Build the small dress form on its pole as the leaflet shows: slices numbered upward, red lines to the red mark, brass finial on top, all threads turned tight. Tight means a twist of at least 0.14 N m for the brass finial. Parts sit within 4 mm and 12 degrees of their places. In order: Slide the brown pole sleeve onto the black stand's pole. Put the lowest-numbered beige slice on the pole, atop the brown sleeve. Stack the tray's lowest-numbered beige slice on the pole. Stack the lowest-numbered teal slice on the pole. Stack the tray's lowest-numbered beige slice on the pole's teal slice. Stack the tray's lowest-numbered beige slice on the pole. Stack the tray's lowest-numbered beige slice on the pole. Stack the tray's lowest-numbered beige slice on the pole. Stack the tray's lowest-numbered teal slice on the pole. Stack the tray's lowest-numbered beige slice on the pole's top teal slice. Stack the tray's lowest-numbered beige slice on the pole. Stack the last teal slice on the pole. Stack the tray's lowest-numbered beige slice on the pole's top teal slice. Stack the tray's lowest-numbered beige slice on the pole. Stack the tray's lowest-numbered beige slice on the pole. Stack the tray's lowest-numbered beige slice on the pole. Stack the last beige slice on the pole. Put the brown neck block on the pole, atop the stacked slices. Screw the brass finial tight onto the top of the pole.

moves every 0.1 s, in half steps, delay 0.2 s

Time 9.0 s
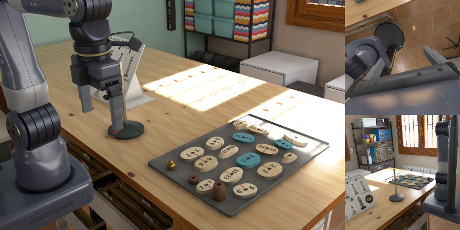C525 R459581420499600500565501424110e395514475

B504496499
B503496499
B503496499
B503496499
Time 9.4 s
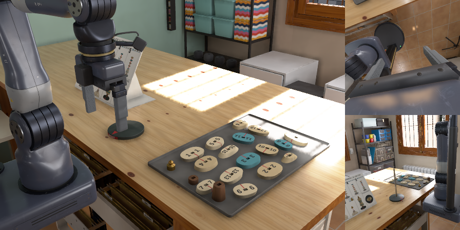C525 R461581420499600500565501424110e397514474

B504496499
B504496499
B503497499
B502497499
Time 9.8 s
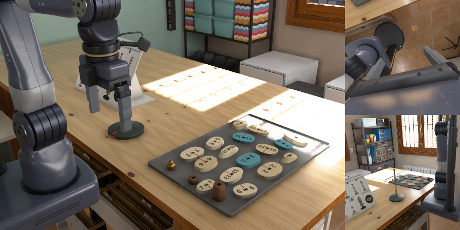C525 R463581419499600501564501424110e400514474

B500500500
hold
hold
hold
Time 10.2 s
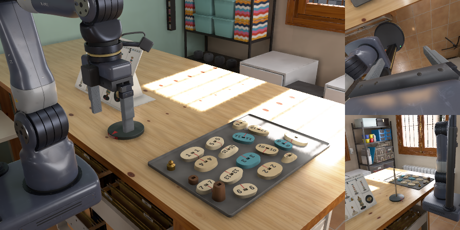C525 R463581419499600501564501424110e400514474

hold
hold
hold
hold
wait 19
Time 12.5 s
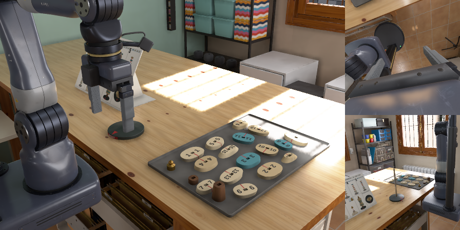C525 R463581419499600501564501424110e400514474

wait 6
R515500517
R531498535500500498500
R548498554
R560496568500498500500
R573496585500496500500
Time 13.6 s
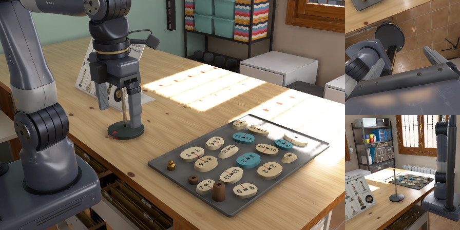C525 R469581426500600500564500424110e400514473

R581496595500494500500
R587496597502490498500
R587498599502488498500
R585498597502488500500
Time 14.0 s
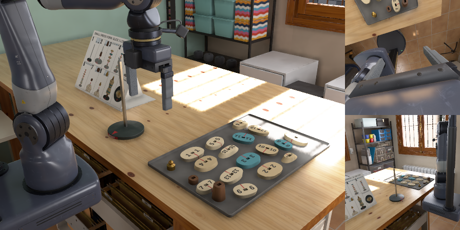C525 R489580448500600499569500428110e405513468

R585496599502488500500
R585496599502488498500
R583496599502488498500
R585496599502488498500
